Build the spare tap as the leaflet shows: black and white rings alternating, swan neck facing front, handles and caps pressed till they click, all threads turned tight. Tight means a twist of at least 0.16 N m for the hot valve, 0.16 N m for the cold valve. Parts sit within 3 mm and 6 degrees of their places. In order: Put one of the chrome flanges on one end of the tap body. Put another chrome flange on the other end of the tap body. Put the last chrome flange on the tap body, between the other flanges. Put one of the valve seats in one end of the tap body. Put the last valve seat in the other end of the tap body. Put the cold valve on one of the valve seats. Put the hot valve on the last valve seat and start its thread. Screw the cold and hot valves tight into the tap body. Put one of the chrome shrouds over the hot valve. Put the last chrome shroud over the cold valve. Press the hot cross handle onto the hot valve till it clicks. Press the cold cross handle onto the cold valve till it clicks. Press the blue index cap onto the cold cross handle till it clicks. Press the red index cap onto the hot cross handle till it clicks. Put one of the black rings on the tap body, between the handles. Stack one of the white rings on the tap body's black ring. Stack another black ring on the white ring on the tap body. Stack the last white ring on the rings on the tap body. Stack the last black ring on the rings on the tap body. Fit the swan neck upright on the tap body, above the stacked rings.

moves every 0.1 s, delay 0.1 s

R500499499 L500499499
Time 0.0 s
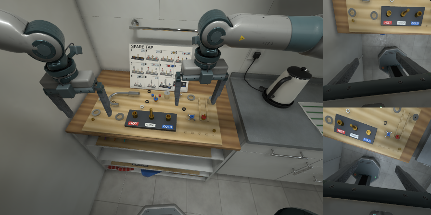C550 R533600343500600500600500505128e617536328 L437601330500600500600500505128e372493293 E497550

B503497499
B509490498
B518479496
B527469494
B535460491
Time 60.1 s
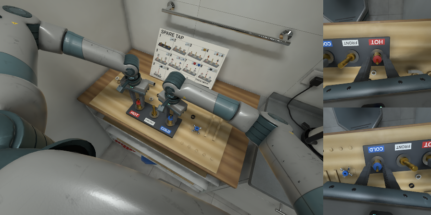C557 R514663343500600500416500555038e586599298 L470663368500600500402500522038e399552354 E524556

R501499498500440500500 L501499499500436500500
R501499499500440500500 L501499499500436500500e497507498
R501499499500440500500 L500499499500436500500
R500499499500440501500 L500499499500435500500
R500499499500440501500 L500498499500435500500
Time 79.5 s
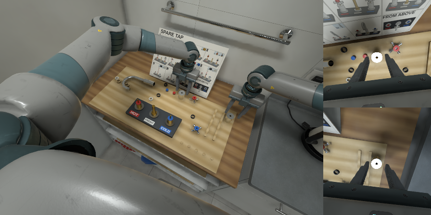C557 R594660349500600500586500449054e636568279 L532665389500600500586500450054e457564365 E524556

L499513498
L499511498
hold
L500503499
hold
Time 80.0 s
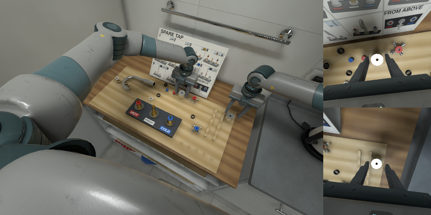C557 R594660349500600500586500449054e636568279 L532669389500600500586500450054e457567364 E524556

L500499499500500500471
hold
hold
L499499499
L498496499
L494485498
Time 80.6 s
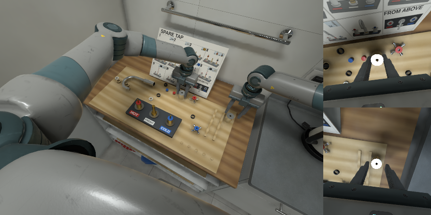C557 R594660349500600500586500449054e636568279 L532669389500600500586500450039e457567364 E524556

L487473495
L472465490
L457463485e455474505
L447465481
L442467479
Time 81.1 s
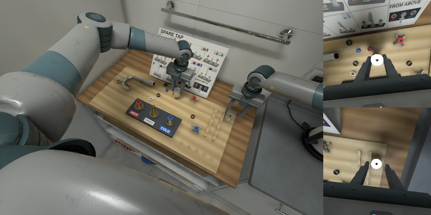C557 R594660349500600500586500449054e636568279 L519656385500600501586500450039e442558366 E524556

L440470478
L440472478
L440474478e441481487
L439476478
L438479478
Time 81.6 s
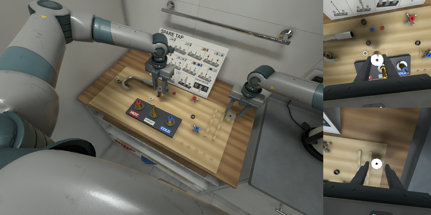C557 R594661349500600500586500449054e637568279 L494645376501600501586500450039e414549362 E524556

L438484477
L444492479
L453500482
L468508488
L482511493
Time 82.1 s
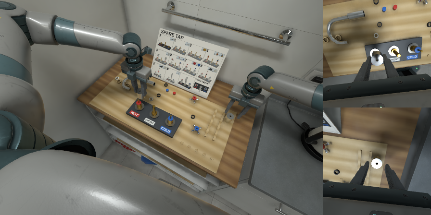C556 R595661349500600500586500449054e637568280 L472643369500600500586500450039e393548352 E524556

L493509496
hold
L500500499
hold
hold
R500508499 L500508498
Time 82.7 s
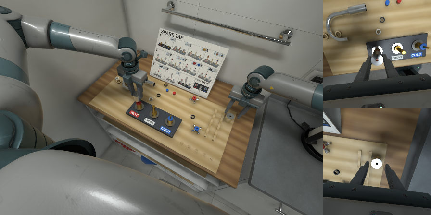C556 R594661349500600500586500449054e637568280 L470645368500600500586500450039e391549351 E524556

R500516499 L500518498
R500520499500499500500 L500526497e508511504
R500516499 L500527498e508511504
R500512499 L501527499e510510505
R500510498 L500526498
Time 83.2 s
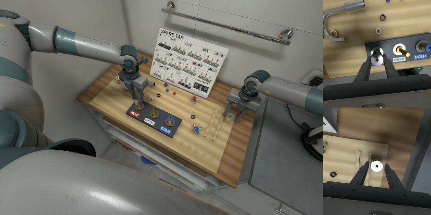C557 R594667349500600499587499450054e635572280 L470655368500600499586500450039e394553352 E524556

R500507498 L500522499501500500500
L500518498
L500511499
hold
hold
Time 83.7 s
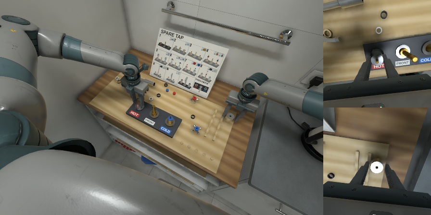C556 R594670349500600500587499450054e635573280 L470663368500600500586500450039e395556352 E524556

R500499499501500500471
hold
hold
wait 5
L502498499
hold
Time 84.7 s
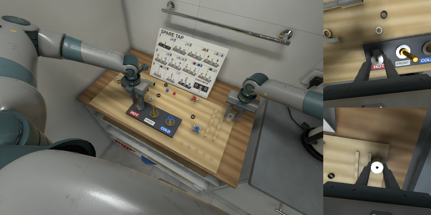C556 R594670349500600500587500450038e635573280 L470663368500600500586500450039e395556352 E524556

hold
hold
L500499499500500500514
hold
hold
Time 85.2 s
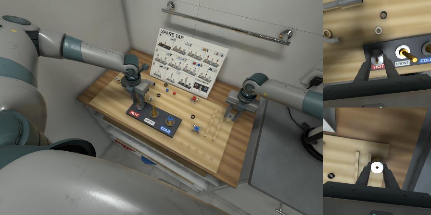C556 R594670349500600500587500450038e635573280 L470663368500600500586500450053e396556353 E524556

hold
R500497499 L500497498
R496487498 L500485498
R488475498 L503471500
R470468496 L516461505
R453467495 L530462512
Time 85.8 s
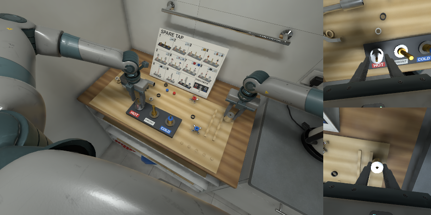C556 R591663349500600501587500450038e635570280 L471655368500600500587500450053e395553352 E524556

R441470494 L547472519e543490523
R437473495499500501500 L558483525500500500485e557493527
R435475494 L564492527
R435476494 L565496527
R434477493 L565499526
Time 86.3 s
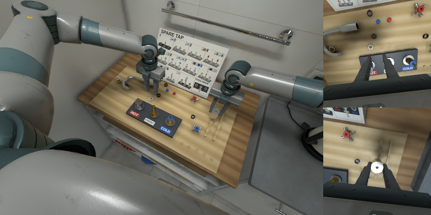C557 R564652347500600500587500450038e625566291 L495648379500600500587500450038e416551362 E524556

R433478492 L564501526
R432480492 L565502527
R432482493 L563504527e571509508
R432484493 L557505524
R434486494 L548507520
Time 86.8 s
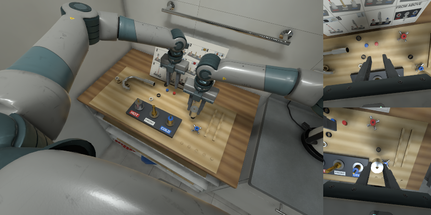C557 R535644344500600500587500450038e608565303 L522649390500600499586500450038e445554367 E524556

R439492494 L535507514
R448498494 L523508509
R463505495 L512505504
R477508497
R490507498
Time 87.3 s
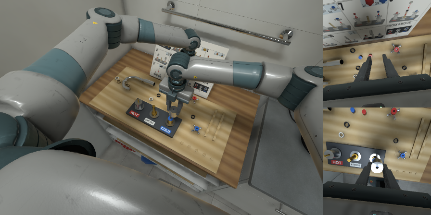C557 R514644343500600500587500450038e592566310 L532652395500600500586500450038e456557366 E524556

hold
L500499499
hold
hold
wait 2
R500509499
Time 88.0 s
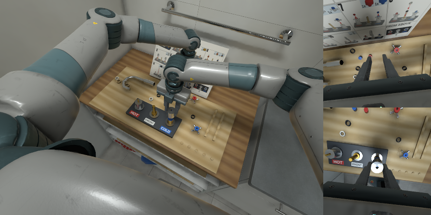C557 R513645343500600500587500450038e591567310 L532652395500600500586500450038e456557366 E524556

R500518499
R500526498
R500527499
R500527499501500500500
R500527499
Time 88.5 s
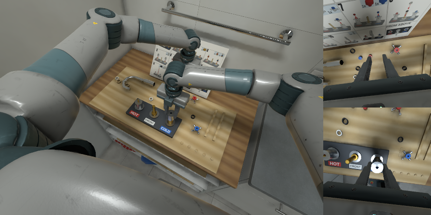C557 R513653343500600499587500450038e590573309 L532652395500600500586500450038e456557366 E524556

R501523498
R500519498
R501511498
R500505499
hold
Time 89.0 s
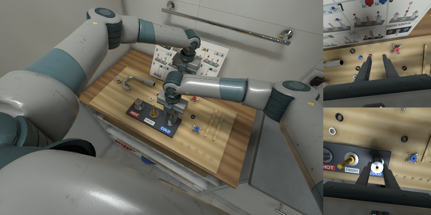C557 R513662343500600500587500450038e589577308 L532652395500600500586500450038e456557366 E524556

hold
hold
R501499498500500500515
hold
hold
hold
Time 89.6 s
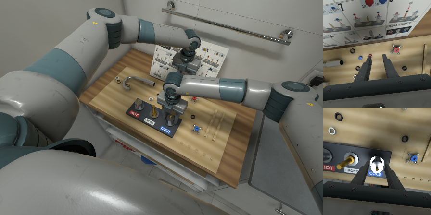C557 R513663343500600500587500450053e589577308 L532652395500600500586500450038e456557366 E524556

R500496499 L502499498500499500500
R500484499 L512502492500492500500
R502471499 L523506485500485500500
R511463496 L532512480500480500500
R523465492 L536517478500479500500e537513493
R536474487 L536521479500478500500
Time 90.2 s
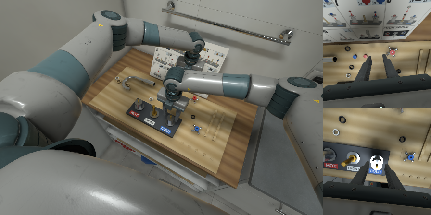C557 R515654342500600500587500450053e593571308 L539655390500600500594500465038e464561365 E524556

R546484484500500500485 L533524480500478500500
R551492482 L525522484501478500500
R552496482 L517517488501479500500
R551499482 L509510493501485500500
R551501482
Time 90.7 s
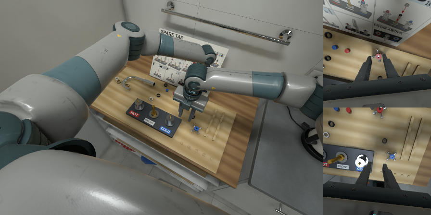C557 R534648336500600501587501450038e612567300 L550665384500600500600500497038e474567362 E524556

R548504483
R544508484
R533511488
R521512492
R510508496
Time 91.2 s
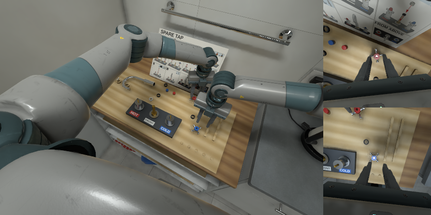C556 R553651330500600501587501450038e626567290 L551666384500600500600500501038e474567362 E524556

R503504498
hold
hold
hold
hold
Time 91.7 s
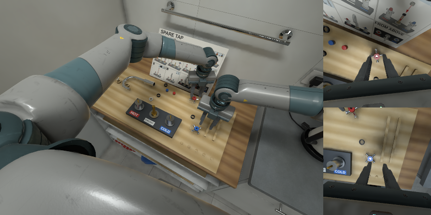C556 R554653329500600500587500450038e627568289 L551666384500600500600500501038e475567362 E524556

hold
L499499499
R499499500 L498499499
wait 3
L499508499
L498515498500501500500
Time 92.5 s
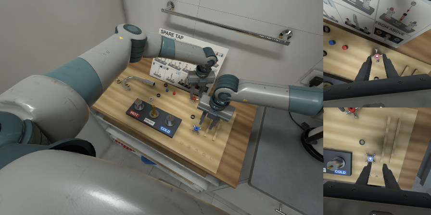C556 R554653329500600500587500450038e627568289 L551666384500600500600500501038e474567362 E524556

L498519498
L499515498
L500508499
hold
hold
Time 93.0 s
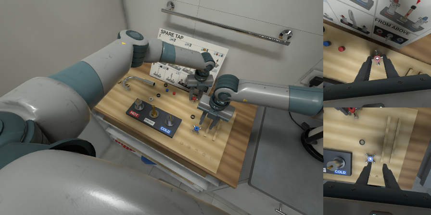C557 R554653329500600500587500450038e627568289 L551672383500600500600500500038e475571360 E524556

L499499499500500500472
hold
hold
hold
R499501499500501500500 L499497499
R495506501500508500500 L495487498500502500500
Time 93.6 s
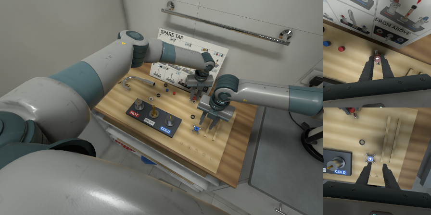C556 R554653329500600500587500450038e627568289 L550672384500600500600500500023e475571360 E524556

R491512504500516500500 L488475497500504500500e486482508
R489515505500521500500 L470467494500507500500
R490515504500523500500 L452466490500509500500
R491512503500523500500 L439470487499510500500
R493511503500524500500 L434472486499510500500
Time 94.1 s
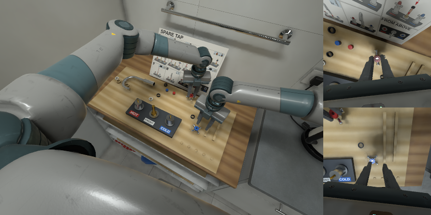C557 R551658331500600500572500430038e623574290 L540662381500600501600500491023e458562365 E524556

R494511502500523500500 L433474486499511500500e434480504
R495511502500523500500 L433476485499511501500e435480500
R494512502500523500500 L433477486499511501500e436480496
R494512502501522500500 L432479485499511501500e436483492
R496508501501516500500 L432480486499511501500e435484488
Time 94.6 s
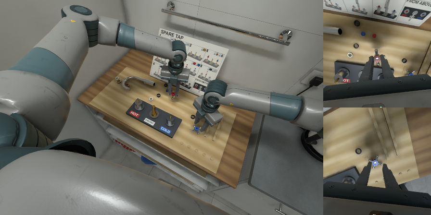C557 R549664333500600499543500410038e620580290 L512652376501600501597500476023e429553365 E524556

R498504500 L431482485499511501500e435486484
L432484485500511501500e435487480
L433487485500511501500e439489477
L440492486500511501500
L449498488499510501500
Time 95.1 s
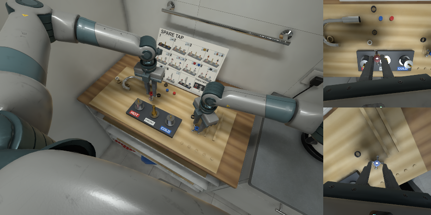C556 R548665333500600500533500406038e620582290 L483645370500600501592500460023e401547356 E524556

L464504492499509500500
L478508495500507500500
L490507497
L497504498500502501500
hold
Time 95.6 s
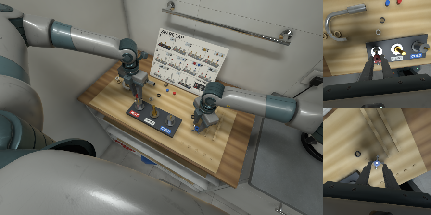C556 R548665333500600500534500406038e620582290 L470647368500600500587500450023e393548352 E524556

hold
L500499498
hold
hold
hold
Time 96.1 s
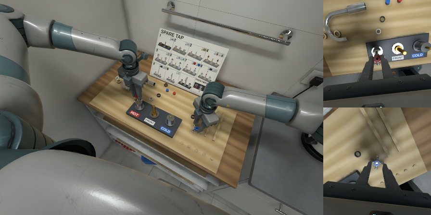C556 R548665333500600500534500406038e620582290 L470647368500600500587500450023e393548352 E524556

R501499498 L501499498
hold
hold
R501499499 L501498498
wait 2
L501501499
L500504499
L500507499
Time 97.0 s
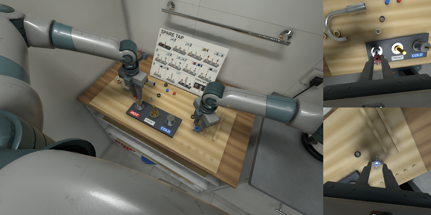C556 R548665333500600500534500406038e620582290 L470648368500600500587500450023e393549352 E524556

L500507499
L501505499
hold
hold
hold
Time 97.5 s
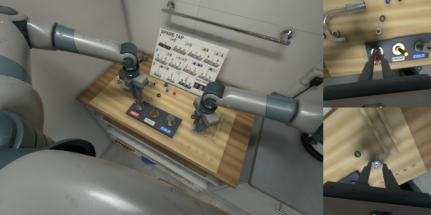C556 R548665333500600500534500406038e620582290 L470650368499600500587500450023e394550352 E524556

L501503499
L501508499
L501511499
L500512498
L500513498
L501516498
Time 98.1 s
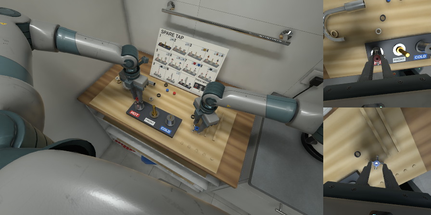C556 R548665333500600500534500406038e620582290 L470653368500600500587500450023e394551353 E524556

L501517498
hold
hold
hold
hold
R500509501 L500509498e501500501
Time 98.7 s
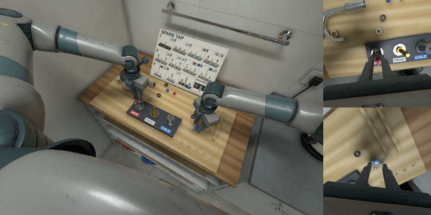C556 R548665334500600500534500406038e620582291 L470653369499600500587501450023e395552354 E524556

R500517501500501500500 L501503498
R500520501 L501499498
R500515500 L501497498
R500507499
hold
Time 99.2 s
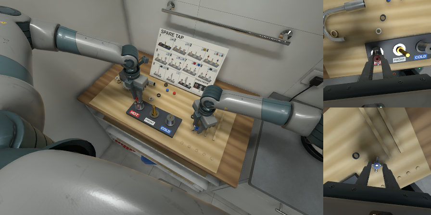C557 R548671333500600500533500406038e619585289 L470653368499600499587500450023e394550352 E524556

hold
R501499498500500500472
hold
hold
hold
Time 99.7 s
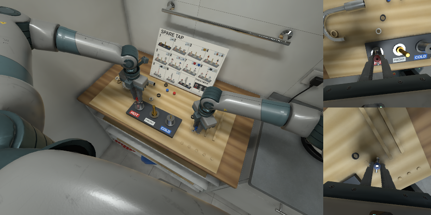C557 R548672333500600500533500406023e619585289 L470653368500600500587500450023e394550352 E524556

hold
hold
L501498498
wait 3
L500499498500500500514
hold
L500499498
L500499499
R499494499500499500500 L502494500
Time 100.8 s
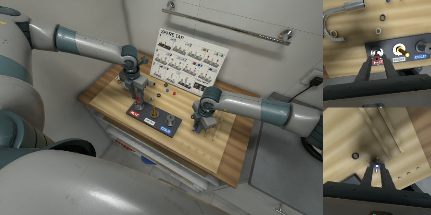C556 R548672333500600500533500406023e618585289 L470653368500600500587500450037e394550352 E524556

R497481500500495500500 L505482503
R490467502500490500500 L514475510
R478455505500484500500 L529480522
R466451508500479500500 L542493533500500500495
R457451511500477500500 L549506539e554506525
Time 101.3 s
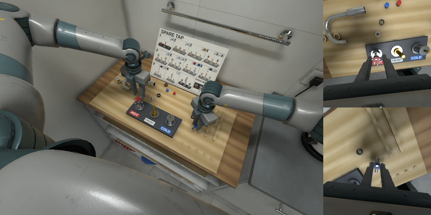C556 R544661335500600500545500410023e616578295 L476646373500600500587500450035e401548357 E524556

R452455513500476500500 L550514540e557509523
R447460513500476500500 L549519539e559513520
R446468512500476500500 L548522537e558518516
R450482511500476500500 L546526537e560521513
R460497509500478500500 L543529535e558523509
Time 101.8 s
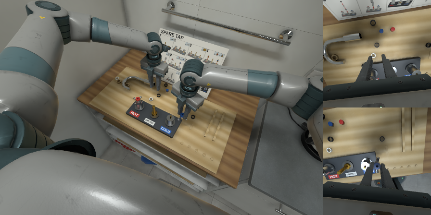C557 R522644340500600500573500432023e597567308 L497654390499600499587500450032e426554364 E524556

R475510505500482500500 L538530530
R489514502501487501500 L530528523
R497510499501493501500 L520524514
L511518508
R500499498500499500500 L504510502
